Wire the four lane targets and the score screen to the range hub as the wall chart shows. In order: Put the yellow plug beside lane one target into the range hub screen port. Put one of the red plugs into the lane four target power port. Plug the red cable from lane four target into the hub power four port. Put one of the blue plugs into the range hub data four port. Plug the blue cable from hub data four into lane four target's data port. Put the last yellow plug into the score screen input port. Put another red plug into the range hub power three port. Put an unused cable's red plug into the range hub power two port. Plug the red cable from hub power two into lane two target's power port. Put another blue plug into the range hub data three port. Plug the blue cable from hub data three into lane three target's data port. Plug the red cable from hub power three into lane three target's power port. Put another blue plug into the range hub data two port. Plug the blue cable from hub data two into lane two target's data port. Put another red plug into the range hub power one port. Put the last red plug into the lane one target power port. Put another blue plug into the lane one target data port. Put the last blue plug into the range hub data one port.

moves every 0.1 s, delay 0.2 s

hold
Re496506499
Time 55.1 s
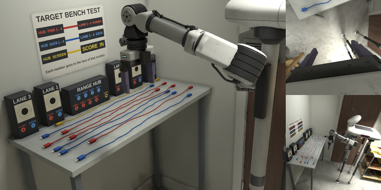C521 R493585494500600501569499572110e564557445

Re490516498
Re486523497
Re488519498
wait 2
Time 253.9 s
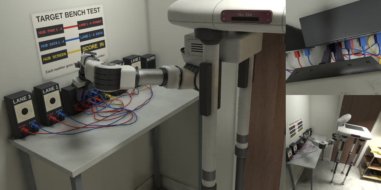C521 R417632603466590529564500577015e467576500

hold
hold
R501500500500500500510
R500500500
hold
hold
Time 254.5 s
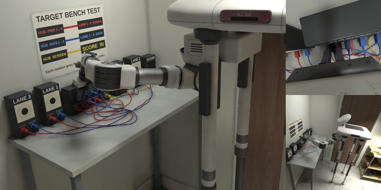C521 R417632603465589529564500577015e467575499

hold
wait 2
R504489499
R510478496
R523468491
R533465486500500500540e514477481
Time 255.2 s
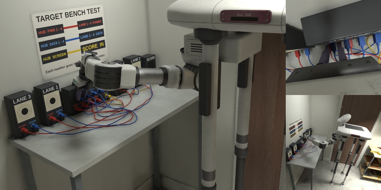C521 R418630602465589529564500577025e467575499

R539463483500500500540e518474478
R540462482500500500540e519475479
R540465483500500499540e519479480
R537467485500500499540e517483483
R531473487499500499540e510495487
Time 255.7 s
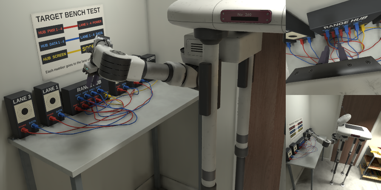C521 R435612596465589530564500577035e475564490

R524478490499500500540e503506491
R517485493500500500539
R511490496
R505495498
hold
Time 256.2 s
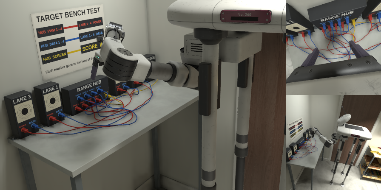C521 R448601591465589529564500577107e480562484

R500500500
R500500500
hold
hold
hold
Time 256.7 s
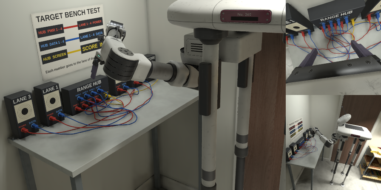C521 R449600590465589529564500577110e480561484

hold
hold
hold
hold
hold
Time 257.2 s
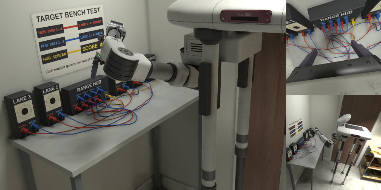C521 R449600590465589529564500577110e480561484

done
